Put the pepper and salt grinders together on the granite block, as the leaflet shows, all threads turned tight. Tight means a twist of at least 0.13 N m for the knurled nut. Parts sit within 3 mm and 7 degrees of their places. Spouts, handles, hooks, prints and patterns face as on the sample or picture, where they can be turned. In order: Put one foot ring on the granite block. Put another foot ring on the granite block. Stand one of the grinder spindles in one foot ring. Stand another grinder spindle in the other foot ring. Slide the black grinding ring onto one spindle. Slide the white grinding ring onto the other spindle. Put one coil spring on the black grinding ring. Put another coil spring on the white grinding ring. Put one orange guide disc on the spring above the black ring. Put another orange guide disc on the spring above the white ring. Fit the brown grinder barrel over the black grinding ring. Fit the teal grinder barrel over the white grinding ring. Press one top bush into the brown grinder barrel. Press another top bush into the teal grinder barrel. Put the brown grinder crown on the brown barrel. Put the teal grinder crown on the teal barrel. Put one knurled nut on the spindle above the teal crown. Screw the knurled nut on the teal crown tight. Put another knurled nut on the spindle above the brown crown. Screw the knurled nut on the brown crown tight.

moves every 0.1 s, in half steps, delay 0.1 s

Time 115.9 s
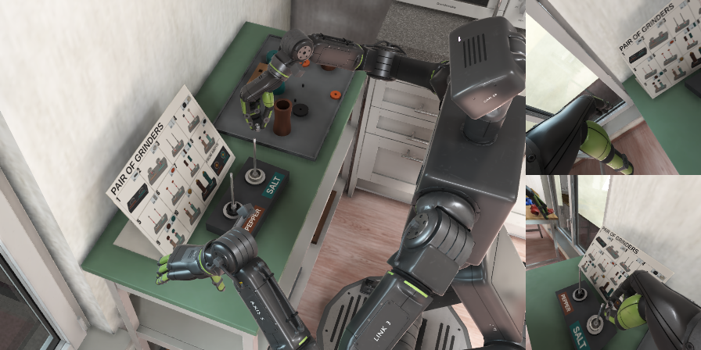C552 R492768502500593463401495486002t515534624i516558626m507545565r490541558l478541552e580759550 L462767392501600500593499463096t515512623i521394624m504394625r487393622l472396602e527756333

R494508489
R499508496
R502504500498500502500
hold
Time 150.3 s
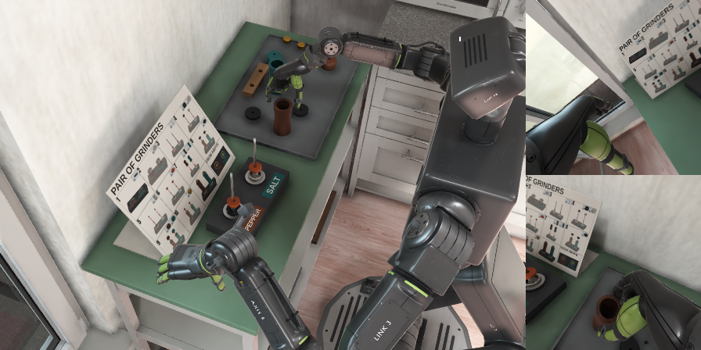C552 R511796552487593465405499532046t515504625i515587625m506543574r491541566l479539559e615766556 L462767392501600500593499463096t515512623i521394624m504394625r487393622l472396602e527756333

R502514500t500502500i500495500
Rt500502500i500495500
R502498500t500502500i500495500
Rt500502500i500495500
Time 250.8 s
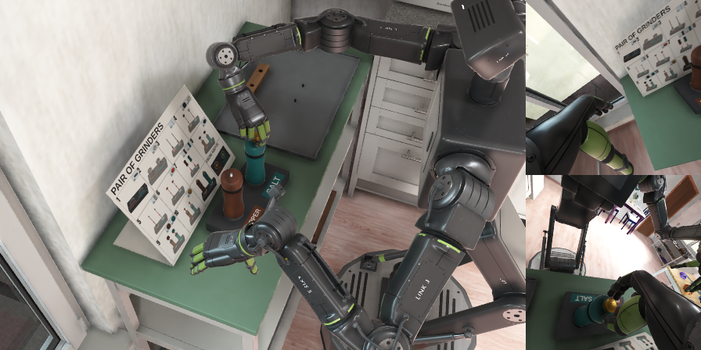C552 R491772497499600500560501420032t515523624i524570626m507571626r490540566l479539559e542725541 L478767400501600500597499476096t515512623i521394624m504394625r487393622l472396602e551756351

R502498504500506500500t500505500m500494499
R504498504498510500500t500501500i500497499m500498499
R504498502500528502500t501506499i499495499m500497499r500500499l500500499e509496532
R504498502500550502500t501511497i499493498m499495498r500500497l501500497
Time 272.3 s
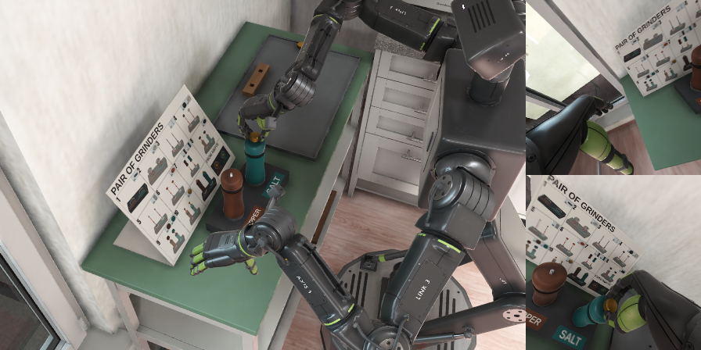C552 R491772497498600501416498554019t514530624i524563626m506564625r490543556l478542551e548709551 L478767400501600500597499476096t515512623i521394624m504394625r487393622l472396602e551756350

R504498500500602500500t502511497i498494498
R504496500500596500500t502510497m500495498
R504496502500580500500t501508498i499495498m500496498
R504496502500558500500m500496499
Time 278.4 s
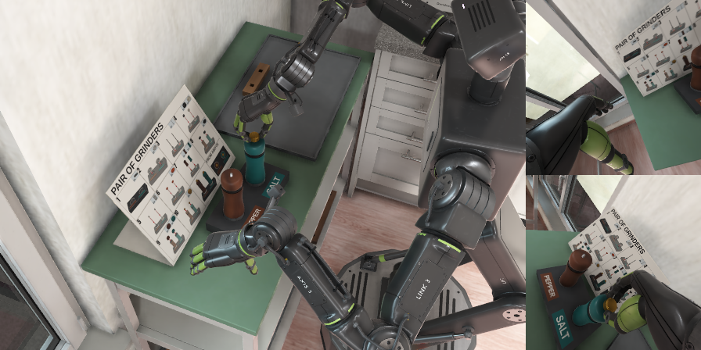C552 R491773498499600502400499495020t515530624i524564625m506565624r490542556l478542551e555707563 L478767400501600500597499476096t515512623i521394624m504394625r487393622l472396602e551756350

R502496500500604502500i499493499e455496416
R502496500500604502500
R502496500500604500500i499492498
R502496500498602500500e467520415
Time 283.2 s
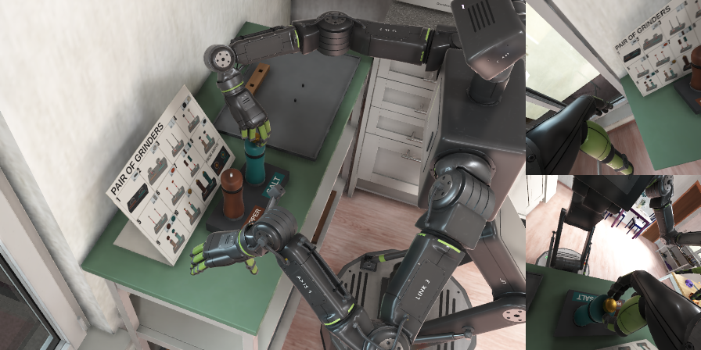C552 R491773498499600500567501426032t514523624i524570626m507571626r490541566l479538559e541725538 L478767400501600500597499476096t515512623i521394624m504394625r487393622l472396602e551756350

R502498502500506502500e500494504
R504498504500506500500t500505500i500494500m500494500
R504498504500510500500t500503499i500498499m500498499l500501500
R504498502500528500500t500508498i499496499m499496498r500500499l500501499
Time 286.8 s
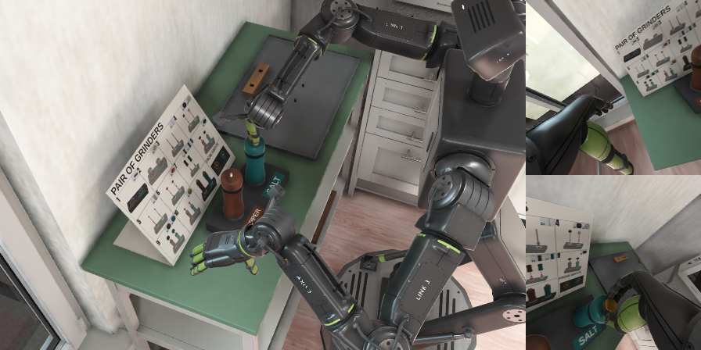C552 R491773497500600501484499599022t515528624i524565625m507565625r490542558l478541553e541708529 L478767400501600500597499476096t515512623i521394624m504394625r487393622l472396602e551756350

R504494502500432500500t500495500i500505500m500506500r500500502l500500502e516474543
R502494504500414500500t500497500r500500503
R502496504500404500500r500500504l501498503
R504498504500402498500l501499504e533490577
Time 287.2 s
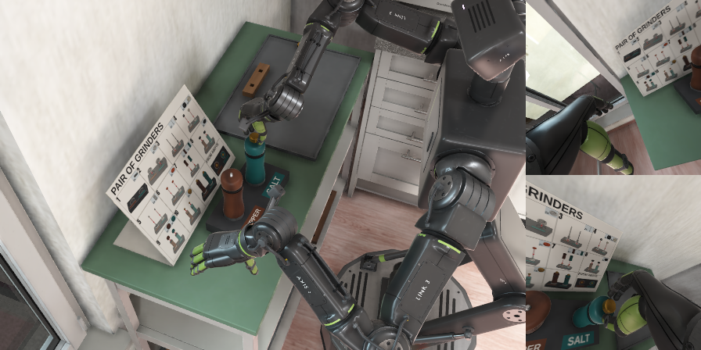C552 R491772497499600501434498575032t515523624i524570625m507571625r490542561l478541555e544703539 L478767400501600500597499476096t515512623i521394624m504394625r487393622l472396602e551756350

R504498502500400498500r500500502l501499503
R502498502500400500500r500500502e541502577
R502498502500404500500l500500502
R502498502500406498500r500500502
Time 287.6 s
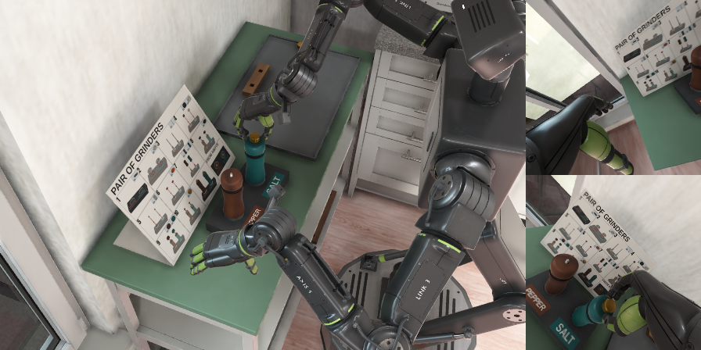C552 R491772497498600502400498510033t515523624i524570625m507571625r490541564l479539558e553702556 L478767400501600500597499476096t515512623i521394624m504394625r487393622l472396602e551756351

R502500504500414498500r500499501l500500501e530502541
R500498504498426500500r500499501
R500496502498434500500
R502500502500436498500
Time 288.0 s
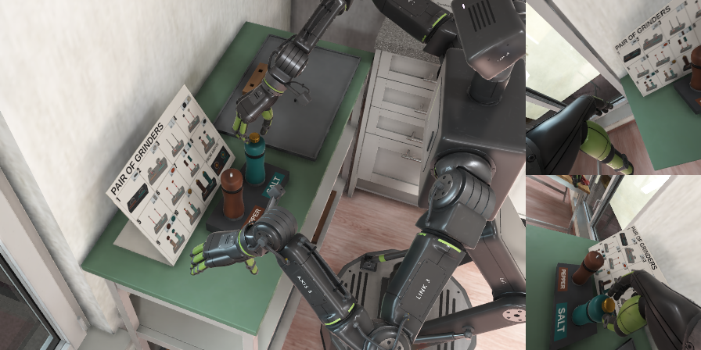C552 R491772498498600502413499450033t515523624i524570625m507571625r490541566l479539560e559703566 L478767400501600500597499476096t515512623i521394624m504394625r487393622l472396602e551756350

R500498502500436500500
R502498502500436500500e492564506
R504500502500432500500
R504500502500422500500
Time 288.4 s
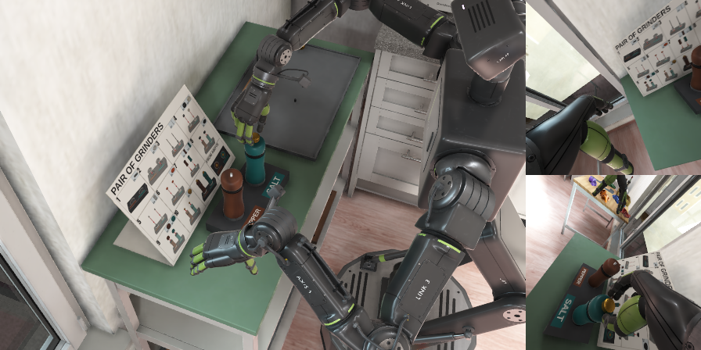C552 R490772498498600502446500416033t515523624i524570625m507571625r490540566l479539560e559713569 L478767400501600500597499476096t515512623i521394624m504394625r487393622l472396602e551756350

R502498500500414500500
R502498500500406498500e454532438
R502498500500402500500
R502500500500404500500
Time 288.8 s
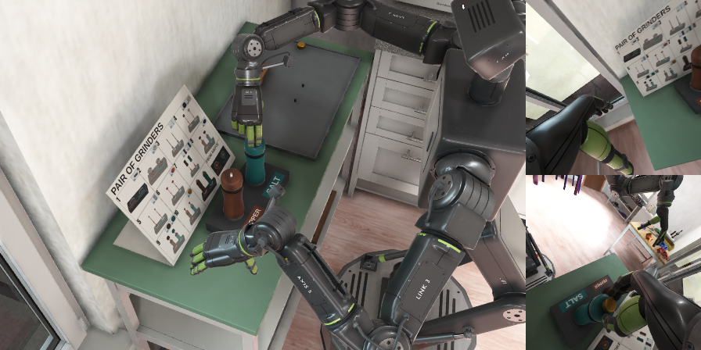C552 R490772498498600501509501400033t515523624i524570625m507571625r490540566l479539560e552723561 L478767400501600500597499476096t515512623i521394624m504394625r487393622l472396602e551756350

R502502502502414500500e452500402
R502500502502434500500
R504500502502454500500
R504500504502476500500
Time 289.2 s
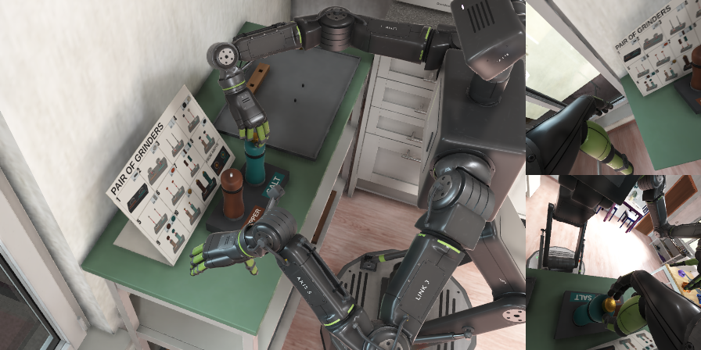C552 R490773497498600500562501421033t515523624i524570625m507571625r490540566l479539560e543724542 L478767400501600500597499476096t515512623i521394624m504394625r487393622l472396602e551756350

hold
hold
hold
R504498500500504502500t500504500i500495500m500495500
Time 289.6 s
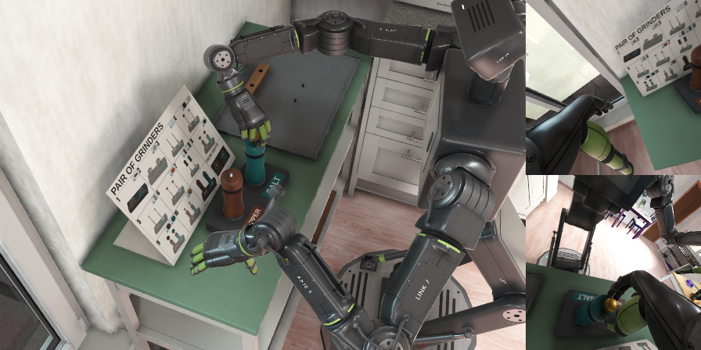C552 R490773498499600500567501426033t515523624i524570625m507571625r490540566l479539560e541724538 L478767400501600500597499476096t515512623i521394624m504394625r487393622l472396602e551756350

R504498498498506502500
R504498502498506500500t500504500i500495500m500495500
R504498502500510500500t500504500i500497500m500496500
R502500502500528500500
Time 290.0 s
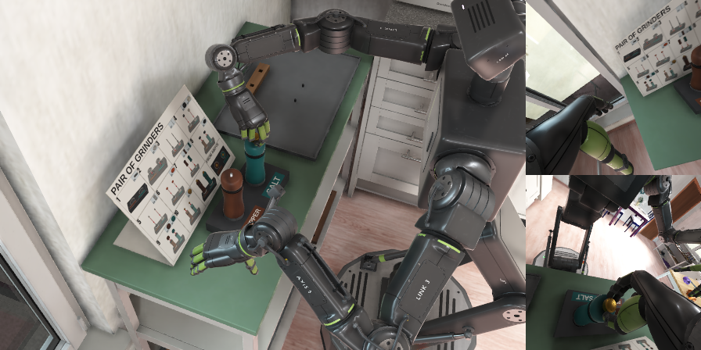C552 R491773497498600500564501423023t515527624i524565625m507566625r490540566l479539560e542725540 L478767400501600500597499476096t515512623i521394624m504394625r487393622l472396602e551756350

R502500502500550500500m500499499e522500555
R504500504500574502500t501507498i499496499m499497498r500500498l500500498
R504498504500590502500t502513496i499494498m499494497r500500497l501500497
R504498504498598502500i499494498e549486584
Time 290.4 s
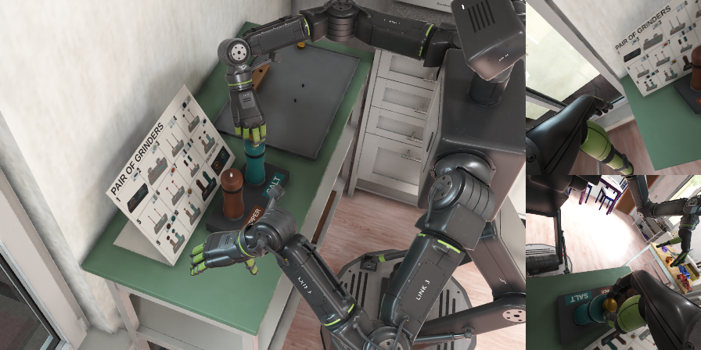C552 R490773498497600501525502403020t515529624i524564625m506564625r490540564l478539559e547725552 L478767400501600500597499476096t515512623i521394624m504394625r487393622l472396602e551756350

R504498502498598502500t502512497i499492498m500493498r500500497l501501497
R504498500498588502500r500500497e538454547
R502498500498578502500l500500498
R502498502500574500500i499493498m500494498r500500497l500500498
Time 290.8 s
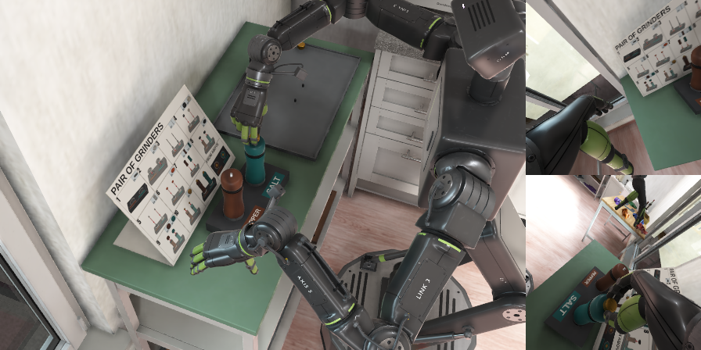C552 R490773498497600502457500410019t515529624i524563625m506563625r490540561l479540555e557718567 L478767400501600500597499476096t515512623i521394624m504394625r487393622l472396602e551756350

R502496502498568500500e510438498
R502498502498564502500r500501497l500501498
R504498500500560502500e497466486
R504496500500550500500
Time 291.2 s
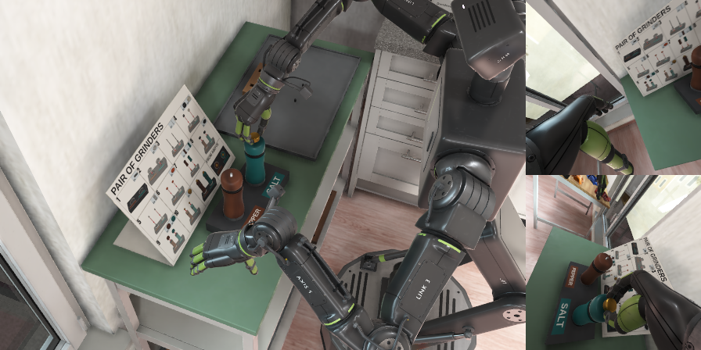C552 R490773498497600502419499441019t515529624i524563625m506563625r491541558l479541553e560705567 L478767400501600500597499476096t515512623i521394624m504394625r487393622l472396602e551756350

R500496502498534500500t502511497i499494498m500495498r499501499l500501499
hold
R502496502500504500500r499501499l500501499
Rr500501499
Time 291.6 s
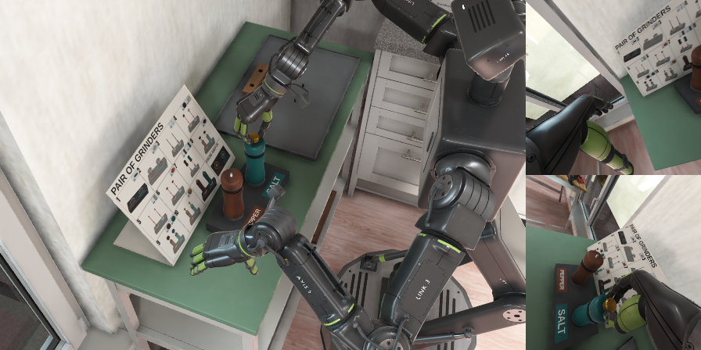C552 R490773498498600502409499459019t515529624i524563625m507563625r490542556l478542552e559704566 L478767400501600500597499476096t515512623i521394624m504394625r487393622l472396602e551756350

Rt502512497
R504498500500512502500
R504498500500532502500
R504496500500552500500
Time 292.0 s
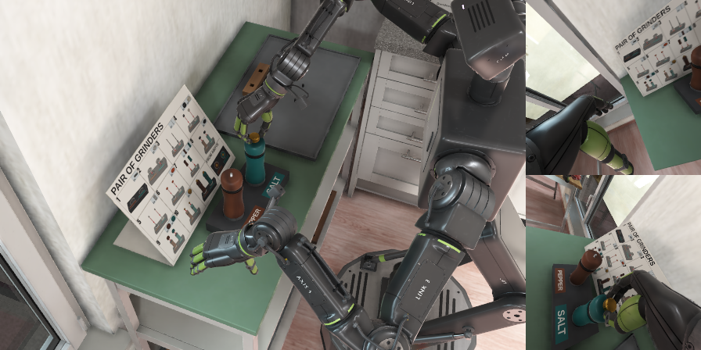C552 R491773497497600502406498465019t515529624i524563625m507563625r490543556l478542551e559703566 L478767400501600500597499476096t515512623i521394624m504394625r487393622l472396602e551756350

R502496500500570500500e474486459
R502498500498578500500
R502496500498576502500
R502496500500566502500e470496447
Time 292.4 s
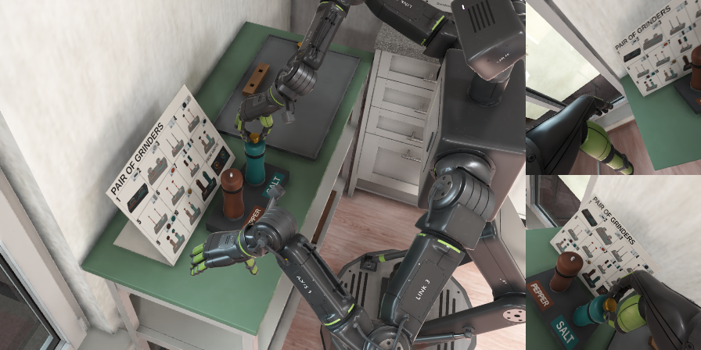C552 R491773497499600501401498517019t515529624i524563625m507563625r490543556l478542551e554702558 L478767400501600500597499476096t515512623i521394624m504394625r487393622l472396602e551756350

R504496500500548500500
R502496502500530500500
hold
hold
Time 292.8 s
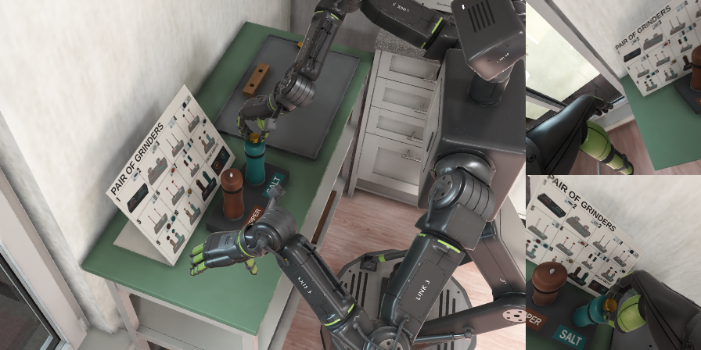C552 R491773497499600501411498546019t515529624i524563625m507563625r490543556l478542551e549701550 L478767400501600500597499476096t515512623i521394624m504394625r487393622l472396602e551756350

hold
R504498500500522500500
R504498500500544500500e482500459
R502498500500562500500
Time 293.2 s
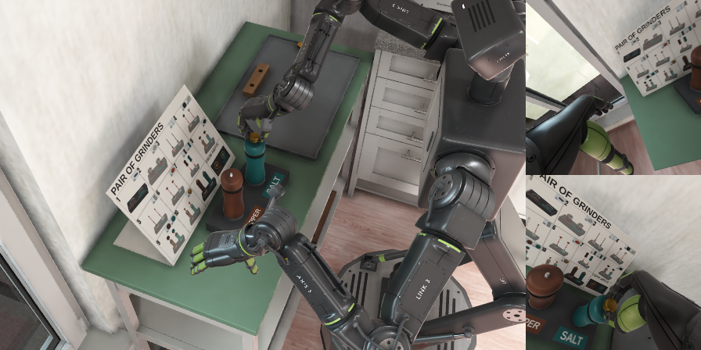C552 R491773497499600501417499556019t514529624i524563625m507564625r490543556l478542551e548701548 L478767400501600500597499476096t515512623i521394624m504394625r487393622l472396602e551756350

R502496500500574502500
R502496500500578502500t505512497
R502498502500574500500e482514443
R504498502500556500500t508512497i498494498
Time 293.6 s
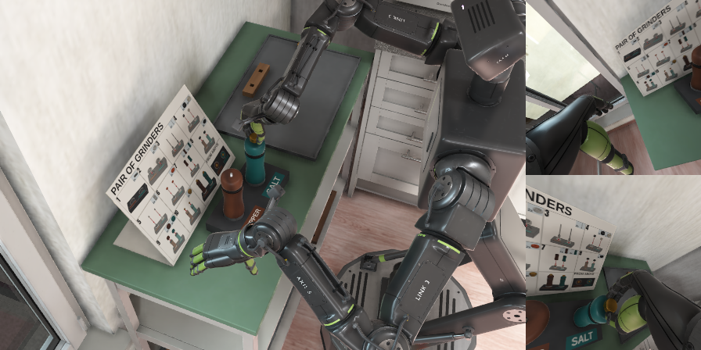C552 R491773497499600501459499591019t511530624i524563625m507565625r490543556l478542551e543704536 L478767400501600500597499476096t515512623i521394624m504394625r487393622l472396602e551756350

R504496502500538500500
R504496502500520500500t510512497m499492497
hold
hold
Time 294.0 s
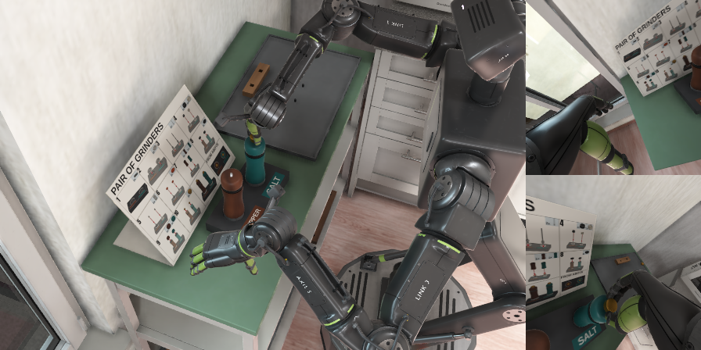C552 R491773497500600501482499598019t512530624i524563625m507565625r490543556l478542551e542706530 L478767400501600500597499476096t515512623i521394624m504394625r487393622l472396602e551756350

R504498502500498500500t507510498i499495499m499494498
R504496502500494500500t502503500i500498500m500498500
R504496502500476500500t499499500i500501500m500501500
R502496502500456500500t499497500i500503500m500503500
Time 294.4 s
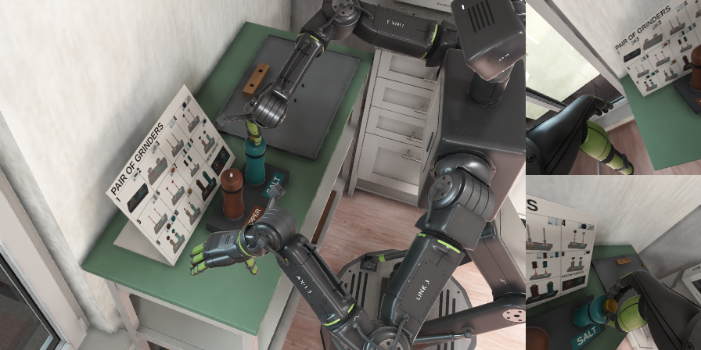C552 R491773497500600501477499597021t513529624i524563625m506565626r490543556l478542551e542706530 L478767400501600500597499476096t515512623i521394624m504394625r487393622l472396602e551756350

R502496504500440500500t500495500i500505500m500505500
R504496504500432500500m500504500
R504498502500442500500i500503500r500499502l500499502e518484541
R502500502500460500500t502499500i499502500r500499504l500499503
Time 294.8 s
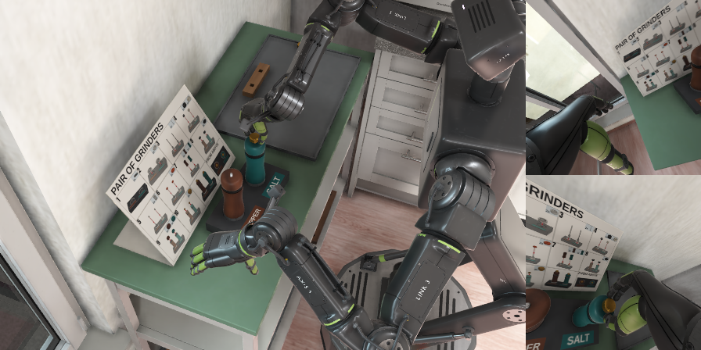C552 R491773497499600501437498577030t513524624i524568625m506570626r490543556l478542551e545703539 L478767400501600500597499476096t515512623i521394624m504394625r487393622l472396602e551756350

R502500502500480500500i499502500r500497505l501498505
Rr500499506l500499503
R502498500i500501500
Rr500501503l500500502
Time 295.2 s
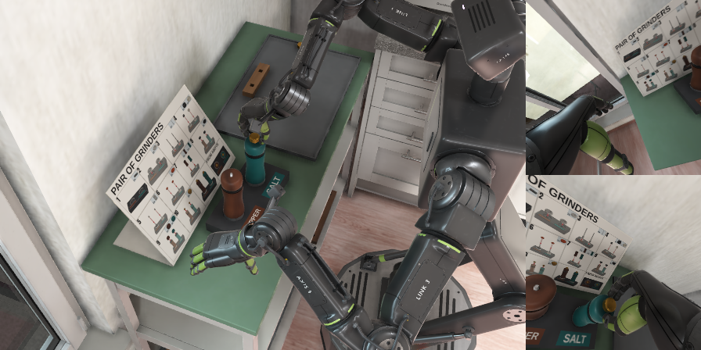C552 R491773497499600502427498568032t514524624i523570625m506570626r490540563l478540556e546701543 L478767400501600500597499476096t515512623i521394624m504394625r487393622l472396602e551756351

Rt501505500i500496500m500494500r500500503l501499504
hold
Ri500495500m500494499
Rt500504500i500495500m500494499
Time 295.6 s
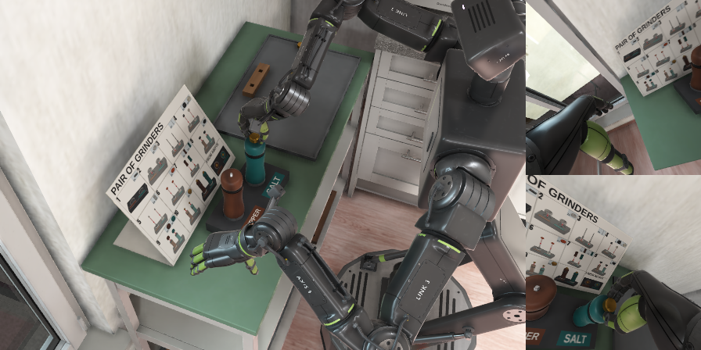C552 R491773497499600502427498568023t515528624i523567625m506565626r490540566l479539560e546701543 L478767400501600500597499476096t515512623i521394624m504394625r487393622l472396602e551756351

Rt500499500i500495500m500494500
Rt500500499i500499500m500499500
Rt501512497i499496499m500497498r500500499l500500499
Rt502524493i499492497m499493496r500500497l500500497
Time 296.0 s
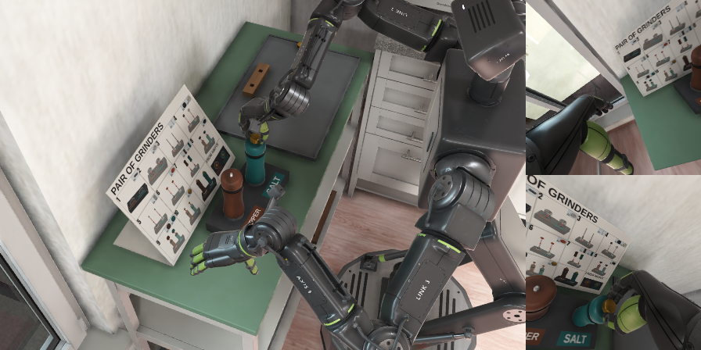C552 R491773497499600502427498568022t515526624i524564626m506563626r490540566l479539560e546701543 L478767400501600500597499476096t515512623i521394624m504394625r487393622l472396602e551756351

R502498502500502500500t503529490i498488496m499488494l501500497
R502498502498518500500i498487495m499487494r500500497l501501497
R502498502498536500500i498485495m500486494r500500497l501501498
R500498500500552500500r500500497l500500498
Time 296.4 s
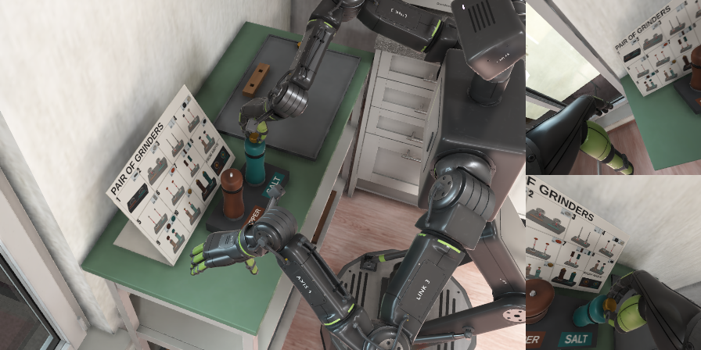C552 R491773497499600501434499575018t515530624i524563625m505563625r490540562l479540556e546702542 L478767400501600500597499476096t515512623i521394624m504394625r487393622l472396602e551756351

R500498500500564500500i498486495r500500497l500500498e482514449
R500498500500568502500
R500498500500564502500t510527490i497489496m499484493r500501497l500501498
R502498500500550500500
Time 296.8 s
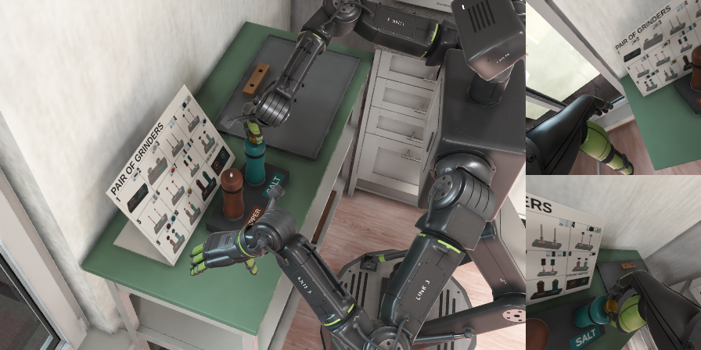C552 R490773497499600501475499597016t506531623i524560624m507564626r490540559l479540554e542705532 L478767400501600500597499476096t515512623i521394624m504394625r487393622l472396602e551756350

R504498502500534500500t517527490m498482492l500501498e491530480
R504498502500518500500t518527490r499501498
Rt519527490l500501499
Rt520527490r500501499
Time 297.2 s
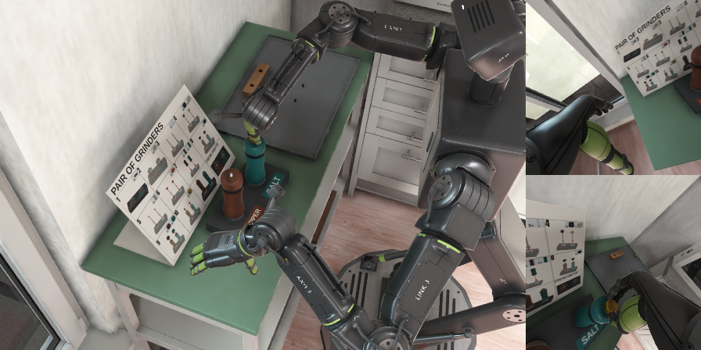C552 R490773497500600501496499600015t505531623i524560624m507563625r490542557l478541551e540710528 L478767400501600500597499476096t515512623i521394624m504394625r487393622l472396602e551756351

Rt521527489r500502499
Rt516521493i498492497m499488494r500501500
R504496502t506507499i499497499m500496498
Rt499499500i500501500m500501500r500499500
R504496502t500497500i500503500m500503500
Rt501495500i500505500m500504500
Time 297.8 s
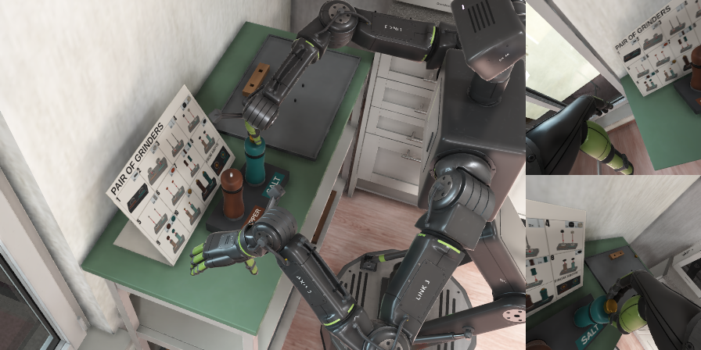C552 R490773497500600501496499600018t504530623i524561625m507565625r490542556l478542551e540710528 L478767400501600500597499476096t515512623i521394624m504394625r487393622l472396602e551756350

Rt507491501i500509500m500507500r500499504l501498503
Rt508493501m500505500l500499503
Rt507497501i499504501r500499507l500498505
Rt504500501l500499503
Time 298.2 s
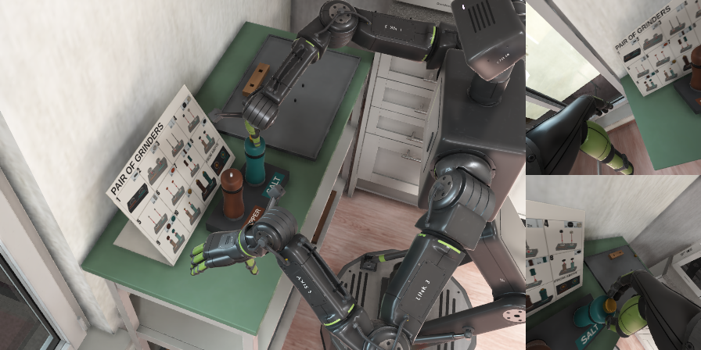C552 R491773497500600501497499600034t510522624i524570625m507571625r490541559l478540554e540710528 L478767400501600500597499476096t515512623i521394624m504394625r487393622l472396602e551756350

Rr500500504l500500503
Rt502501500r500500502l501500502
R504494502t501498500i500502500m500502500r500500502
R504478504l500500501
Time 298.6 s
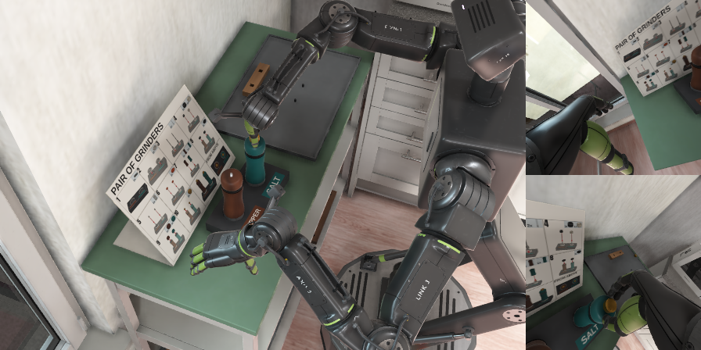C552 R491773497500600501497499600034t514522625i523571626m507572625r490541565l478540558e540710528 L478767400501600500597499476096t515512623i521394624m504394625r487393622l472396602e551756351

R504462510l500500501e506472504
R511456536498498500500e515456527
R518460565e522460557
R523480589500496500500e527476577
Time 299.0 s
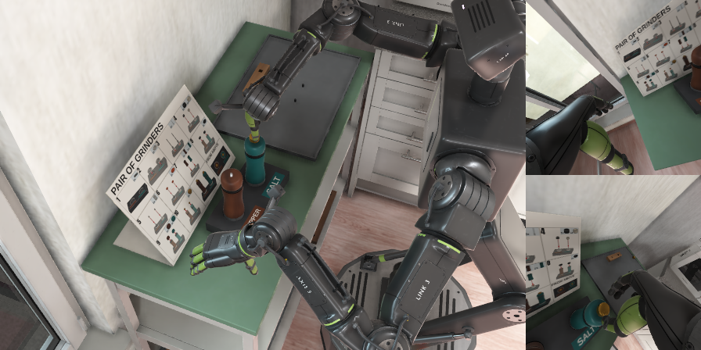C552 R491767500500600500496500600038t515520625i523573626m507574625r490540566l478539559e542704531 L478767400501600500597499476096t515512623i521394624m504394625r487393622l472396602e551756351

R526502601500494500500e533484585
R526520603500492500500e537482577
R528528601500492500500e539488573
R528530599500494500500e541500573
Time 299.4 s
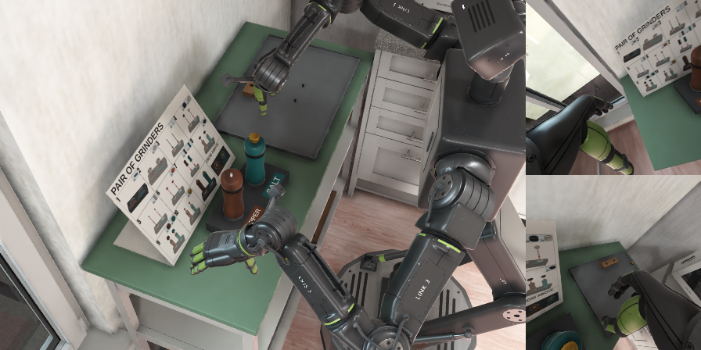C552 R496766521499600500492500600038t515520625i523573626m507574625r490540566l478539559e550699549 L478767400501600500597499476096t515512623i521394624m504394625r487393622l472396602e551756351

R528532599502494500500e543514572
R526532601502494500500e545526572
R528532601500496500500e549526568
R528534601500496500500e552520562
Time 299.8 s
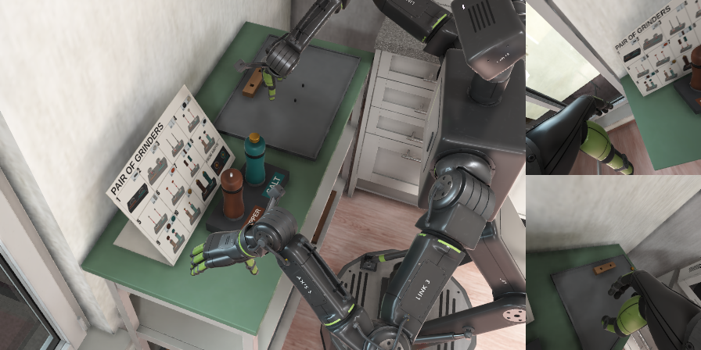C552 R501774543499600501487499599038t515520625i523573626m507574625r490540566l478539559e560701566 L478767400501600500597499476096t515512623i521394624m504394625r487393622l472396602e551756350

R528534599500496500500e552516554
R528532599500496500500
R530532599e558534552
R530534599500498500500e558544548
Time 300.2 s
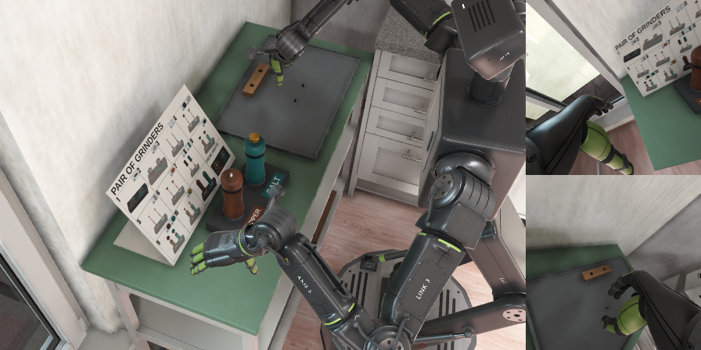C552 R507781565500600500483499599038t515520625i523573626m507574625r490540566l478539559e572705579 L478767400501600500597499476096t515512623i521394624m504394625r487393622l472396602e551756350

R528534599
R528532599502498502500
R530532597502496502500
R530532597e555536526
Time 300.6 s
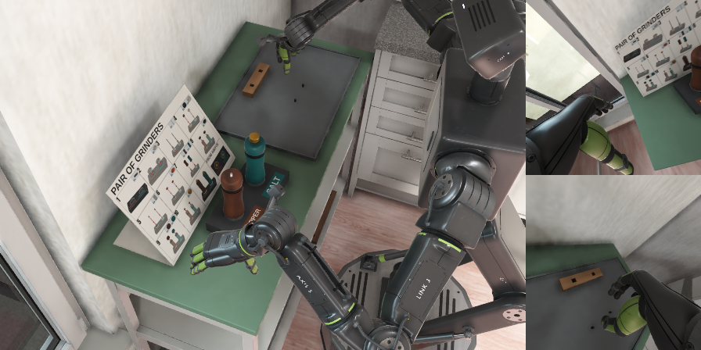C552 R513789587500600501482499598038t515520625i523573626m507574625r490540566l478539559e585713588 L478767400501600500597499476096t515512623i521394624m504394625r487393622l472396602e551756350

R530532599e547536520
R528532599500498500500
R528532597
R528532597
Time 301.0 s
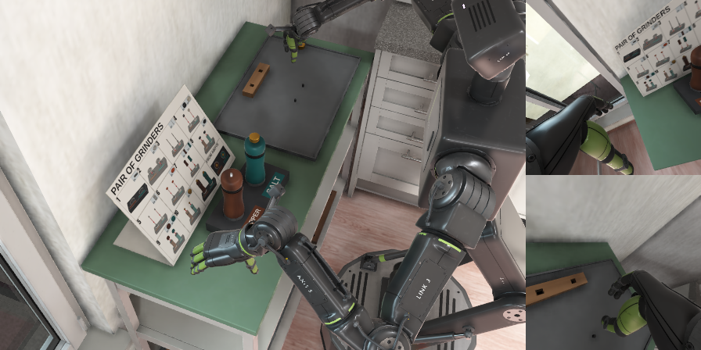C552 R519797609500600501480499598038t515520625i523573626m507574625r490540566l478539559e596720593 L478767400501600500597499476096t515512623i521394624m504394625r487393622l472396602e551756350

R528532597
R528532597e506514502
R529532593e494512500
R525532581
